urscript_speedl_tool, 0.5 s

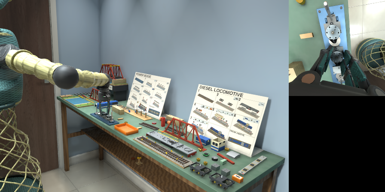R -264 477 1540, 0 100 1, -97 0 -22, 33. Base. Camera 529, 1 22 97, 100 -3 0

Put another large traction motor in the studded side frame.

speedl(in_tool([0.000, 0.004, 0.000, 0.00, 0.00, 0.00]), a=5)
rq_move(202)
set_base([0.000, 0.000, 0.000])
